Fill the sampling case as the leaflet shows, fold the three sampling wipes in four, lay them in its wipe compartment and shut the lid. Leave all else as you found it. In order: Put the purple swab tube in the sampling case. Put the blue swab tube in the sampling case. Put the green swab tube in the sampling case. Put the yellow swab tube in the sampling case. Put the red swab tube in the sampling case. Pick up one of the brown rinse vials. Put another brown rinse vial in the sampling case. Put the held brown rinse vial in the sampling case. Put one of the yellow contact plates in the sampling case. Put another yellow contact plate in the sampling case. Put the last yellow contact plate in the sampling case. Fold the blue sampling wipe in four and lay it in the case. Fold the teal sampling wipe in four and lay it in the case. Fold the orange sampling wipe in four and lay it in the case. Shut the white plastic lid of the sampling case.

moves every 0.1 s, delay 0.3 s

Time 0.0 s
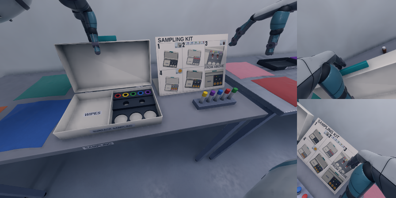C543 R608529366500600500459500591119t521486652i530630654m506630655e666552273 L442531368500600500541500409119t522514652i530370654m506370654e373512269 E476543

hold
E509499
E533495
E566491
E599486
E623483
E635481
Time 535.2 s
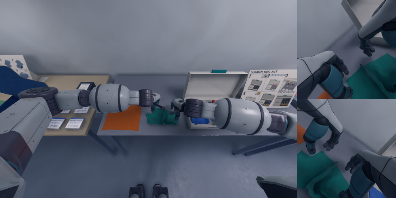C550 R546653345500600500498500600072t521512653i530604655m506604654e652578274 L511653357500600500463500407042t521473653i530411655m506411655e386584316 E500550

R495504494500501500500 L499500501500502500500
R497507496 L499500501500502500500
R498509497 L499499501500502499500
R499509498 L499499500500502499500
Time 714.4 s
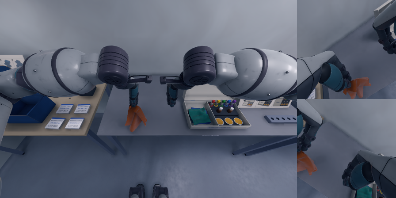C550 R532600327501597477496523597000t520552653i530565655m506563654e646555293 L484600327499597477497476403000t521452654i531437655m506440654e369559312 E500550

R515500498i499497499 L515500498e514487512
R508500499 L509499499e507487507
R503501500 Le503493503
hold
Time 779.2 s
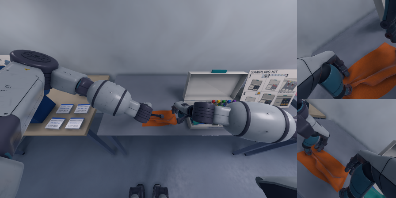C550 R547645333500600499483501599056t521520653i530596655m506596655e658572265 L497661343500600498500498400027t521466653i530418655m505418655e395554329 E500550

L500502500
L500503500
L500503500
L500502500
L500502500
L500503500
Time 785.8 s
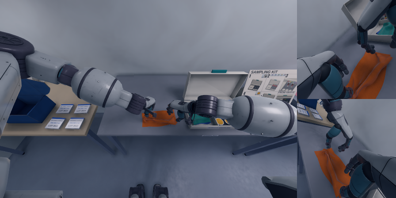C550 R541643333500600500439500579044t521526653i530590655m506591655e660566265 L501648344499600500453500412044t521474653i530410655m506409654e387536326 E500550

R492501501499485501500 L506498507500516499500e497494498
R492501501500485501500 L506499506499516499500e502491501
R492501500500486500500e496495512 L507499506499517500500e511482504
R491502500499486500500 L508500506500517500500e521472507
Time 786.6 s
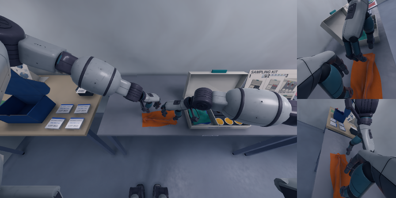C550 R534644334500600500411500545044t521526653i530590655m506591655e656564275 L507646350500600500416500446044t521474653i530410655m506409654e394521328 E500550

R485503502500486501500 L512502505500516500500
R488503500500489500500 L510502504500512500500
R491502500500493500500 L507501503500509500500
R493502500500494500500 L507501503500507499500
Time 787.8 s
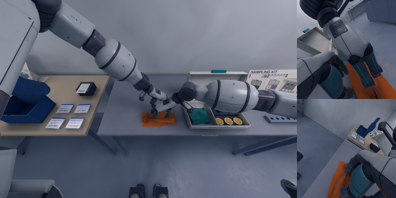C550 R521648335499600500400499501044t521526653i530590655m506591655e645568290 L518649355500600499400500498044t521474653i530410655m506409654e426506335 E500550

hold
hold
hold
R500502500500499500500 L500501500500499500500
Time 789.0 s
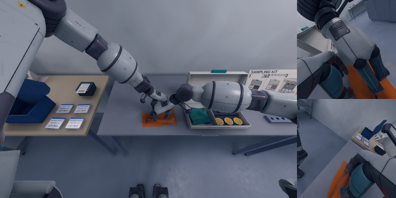C550 R519653334500600500400500491044t521526653i530590655m506591655e643571293 L519653355500600500400500491044t521474653i530410655m506409654e424512336 E500550

R500511499 L500510500
R501508499 L500508499
R500505500 L500505499
hold
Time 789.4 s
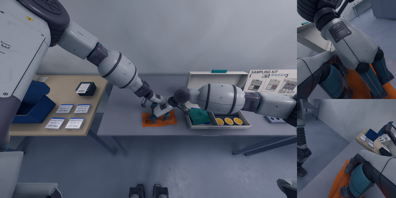C550 R519659333500600500401500486044t521526653i530590655m506591655e641573294 L518659354501600500401501487044t521474653i530410655m506409654e423517337 E500550

hold
R500500500
hold
hold
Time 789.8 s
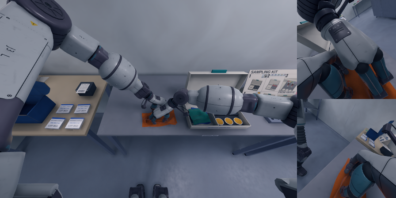C550 R519660333500600500401500486044t521526653i530590655m506591655e641574294 L518661354501600501401501487044t521474653i530410655m506409654e422519337 E500550

R500501500 L500501500
R500502500 L500502500
R500503500 L500502500
R500502500 L500502501
R500502500 L500503500
R500503500 L500503500
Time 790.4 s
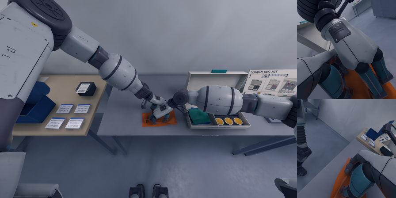C550 R519661333500600500401500486044t521526653i530590655m506591655e640574294 L518662354501600501401501487044t521474653i530410655m506409654e422519337 E500550

R500503500 L500503500
R500503500 L500503500
R500503500 L500504500
Rm499500500
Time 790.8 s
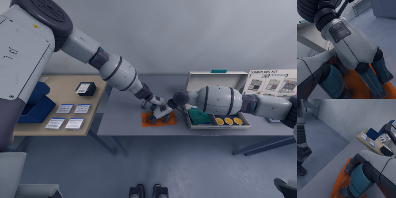C550 R519662333500600500401500486044t521526653i530590655m506590654e640574294 L518663354501600501401501487044t521474653i530410655m506409654e422520337 E500550

L500503500
hold
R500503500
Rt501499500m500501501
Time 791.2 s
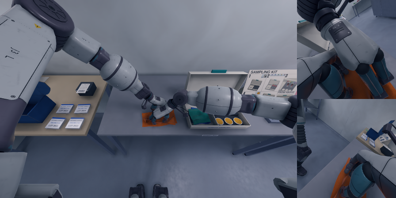C550 R519662334500600500401500486044t521526653i530590655m505590654e640575294 L518663354500600501401500487044t521474653i530410655m506409654e423520338 E500550

L500502501
Lt501500500
Rt501500500
Ri501500500m501502501
L500502500
hold
R501503500m500503501 Lt501499501
Rt500504500i499496500m500497501 Lt500497500i500503500m500503500
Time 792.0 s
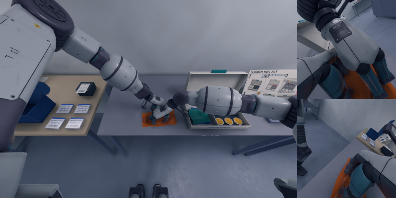C550 R519662333500600500401500486044t521525653i530590655m506589654e640575294 L518663354500600501401500487044t521474653i530410655m506409654e423520338 E500550

Rt500505500i499494500m500496500 Lt500495500i500505500m500505500
Rm500495500 Lt500495500
Rt500504500i500494500m500495500 Lt500495500i500505500m500505500
Rt500504500i500494500m500496500 L500503501t500496500i500505500m500505500
Rt500504500i500494500m500496500 Lt500496500i500505500m500505500
Rt500505500i500494500m500496500 Lt500495500i500505500m500505500
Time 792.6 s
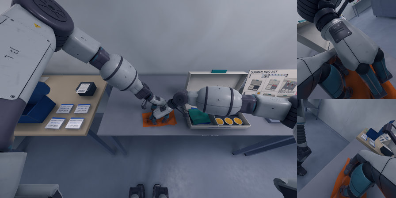C550 R519662333500600500401500486035t521529653i530585655m506585654e640575294 L518663354500600501401500487037t521471653i530414655m506414654e423520338 E500550

Rt500505500i500494500m500496500 Li500505500m500505500
Rt500505500i500494500m500496501 Lt500495500i500505500m500505500
Rt500505500i500493499m500496500 Lt501495500i500505500m500505500
Rt500505500i500493499m500495500 L501502500t500495500i500505500m500505500
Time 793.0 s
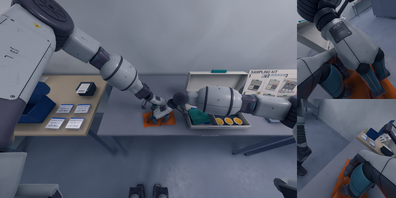C550 R519662333500600500401500486026t521533653i530578655m506580654e640575294 L518663354500600501401500487027t521468653i530420655m506420654e423520338 E500550

Rt500505500i500494500m500495500 Lt500494500i500505500m500505500
Rt501505500i500495500m500496500 L500503500t500495500i500505500m500505500
R500502500t501505500i500495500m500496500 Lt500494500i500506500m500505500
Rt500505500i500494500m500496500 Lt500494500i500506500m500505500
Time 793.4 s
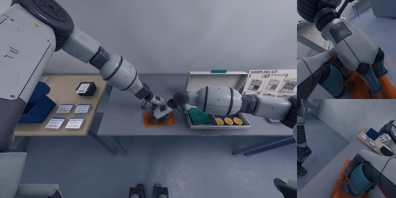C550 R519662333500600500401500486014t521539653i530570654m506575654e640574294 L519663354500600501401500487016t521463653i529426655m506426655e423520338 E500550

R500503500t500505500i500495500m500496500 Lt501494500i500506500m500505500
Rt500506500i500495499m500495500 L501503501t501493500i500507500m500505500
Rt500507500m500495500 Lt501497500i500508499m500505500
Rt500502499m500495500 Lt500495499i500505499m500501500
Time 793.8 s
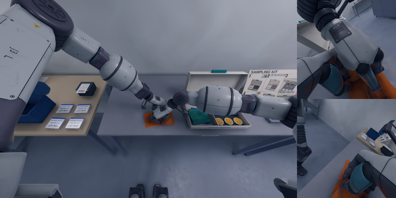C550 R519662333500600500401500486004t521543654i530565655m506570654e640574294 L518663354500600501401500487006t521458654i530432655m506432655e423520338 E500550

Rm500495500 Lt501484495i500512496m500504498
Rt501501499i500497499m500494500 L500503500t503473490i499517493m501507496
R501503501t502516496i500491497m500498498 Lt504466486i499521490m501510495
Rt503527492i499485494m500496497 L500502501t504467487
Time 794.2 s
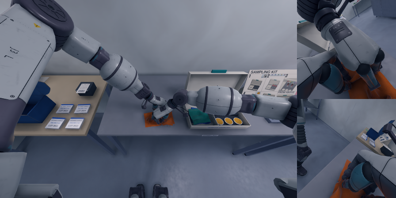C550 R519662333500600500401500486000t520544654i530564655m506565655e640574294 L519662354500600501401500487000t521457654i530436655m506437655e423520338 E500550

Rt504535487i499479491m500494495
L500503501m500502499
Rt505532487i499478490m501492496
L499503501
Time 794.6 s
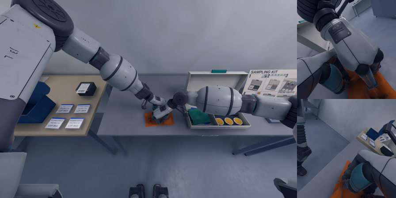C550 R519662333500600500401500486000t521547654i530563655m506563654e640574294 L519663354501600501401501487000t519453653i528435655m506445651e423520338 E500550

Li501524490
R500504500
hold
R501504499
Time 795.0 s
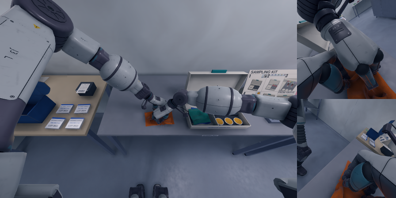C550 R519662334500600500401500486000t521549654i531563655m506563654e640575294 L519663354501600501401501487000t519452653i527434655m506445651e422521338 E500550

Lt504469487
hold
R501503499
R501501499 L499501500
R501499499 L499498500
R500495500 L500494501
R500490500 L500490501500499501500
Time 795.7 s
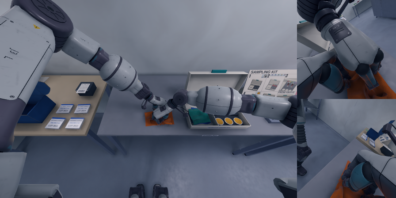C550 R519662334500600500401500486000t521549654i531563655m506563654e640575294 L519663354501600501401501487000t521452653i530435656m506444651e422521338 E500550

R500487499 L500488500
R500487499 L500487499
R500489499 L500489499
R500492500 L500492500499500501500
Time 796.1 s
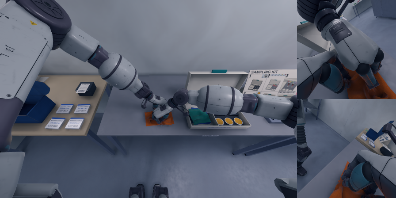C550 R519659333500600500401500486000t521549653i531563655m506562654e641573293 L518659354500600501401500486000t521452653i530435656m506444651e423516336 E500550

R500495500 L500496500
R501498500 L500498500
hold
hold
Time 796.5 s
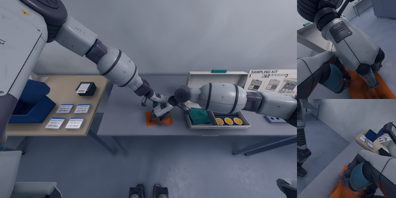C550 R519654333500600500401500486000t521549653i531563655m506562654e642571293 L518655354500600500401500486000t521452653i530435656m506444651e425511336 E500550

hold
hold
hold
hold
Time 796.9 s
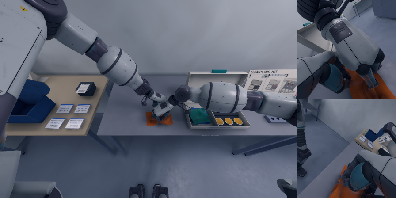C550 R519654333500600500401500486000t521549653i531563655m506562654e642571293 L518654354499600500401499486000t521452653i530435656m506444651e425511336 E500550

R500501499 L500501500
hold
L500501500
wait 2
R500498500 L501498500
R500495500 L501495500
R501490500500501499500 L501490500500501500500
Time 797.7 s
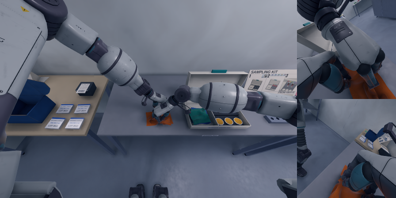C550 R519654333500600500401500486000t521549653i531563655m506562654e642571293 L518655354499600500401499486000t521452653i530435656m506444651e425511336 E500550

R502486500 L501486500
R501481501500502500500e504488500 L502481500500502499500
R501478501 L502478500
R501477501499502500500 L502477501500502500500
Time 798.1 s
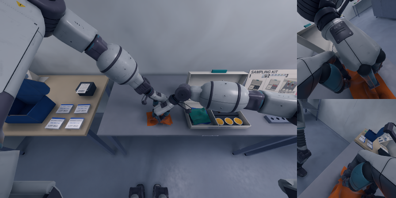C550 R519650333501600500401501487000t521549653i531563655m506562654e643570293 L519650354499600500401499487000t521452653i530435656m506444651e425507335 E500550

R502477501499502500500 L502477501
R503477500500502500500 L503477501500502500500
R503477501500502500500 L504477501500502500500
R504477501500502500500 L506477501500503500500
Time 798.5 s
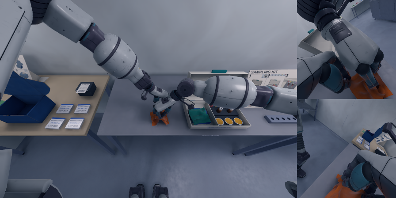C550 R520640333500600499401500490000t521549653i531563655m506562654e645565292 L520640354500600500401500489000t521452653i530435656m506444651e426498332 E500550

R506478501499503500500 L508478501500503500500
R509480501499504500500e508487492 L510479501499504500500
R511480501500504500500 L512480501500504500500
R510482501500504500500 L511483501500504500500
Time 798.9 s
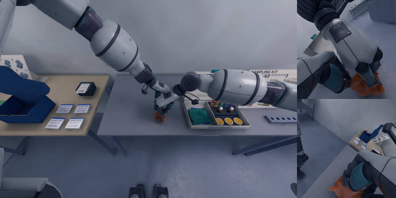C550 R522630334500600499400500493000t521549653i531563655m506562654e647561290 L522630355500600501400500493000t521452653i530435656m506444651e429489329 E500550

R509487500500504500500 L510487500499503500500
R506491501 L507491501500502500500
R504494501 L504494501
L501498501500501500500
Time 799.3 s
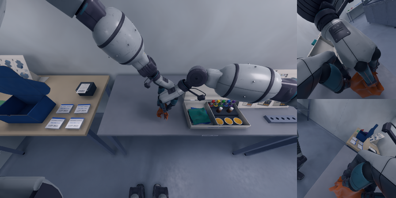C550 R526622334500600500400500499000t521549653i531563655m506562654e651556286 L527623355500600500400500499000t521452653i530435656m506444651e435483326 E500550

R500499500500501499500
hold
R500500500500500500500
hold
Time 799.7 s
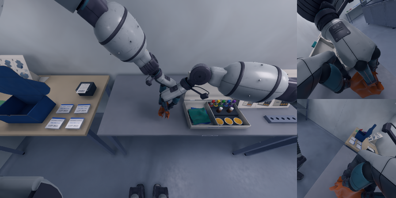C550 R527621334501600500400501500000t521549653i531563655m506562654e651556285 L528621355500600500400500500000t521452653i530435656m506444651e436482326 E500550

hold
hold
hold
hold
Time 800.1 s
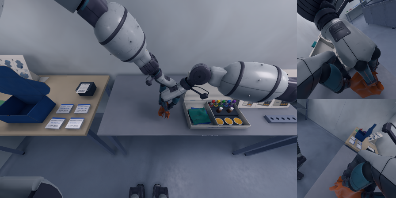C550 R527621334501600500400501500000t521549653i531563655m506562654e651556285 L528621355500600500400500500000t521452653i530435656m506444651e436482326 E500550

R502501500 L502501500
R504503500 L504502501
R508505500 L508504501
R512506500 L512506501
